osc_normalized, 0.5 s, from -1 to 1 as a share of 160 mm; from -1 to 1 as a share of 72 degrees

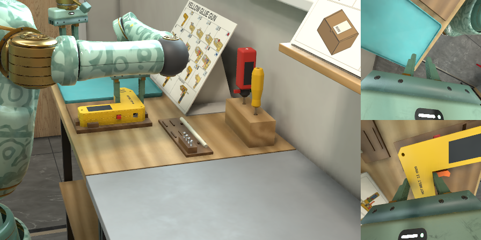R 490 -14 50, 0 -1 -100, -95 31 0, 58. L 443 260 158, 0 1 -100, -100 1 0, 25. Base. Camera -347 -1388 616, 56 75 -36, 81 -59 2

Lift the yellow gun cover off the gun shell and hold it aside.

[-0.001, 0.000, 0.001, 0.000, 0.000, 0.000, -0.32, 0.000, 0.000, 0.000, 0.000, 0.000, 0.000, 0.54, 0.000, 0.000, 0.000]
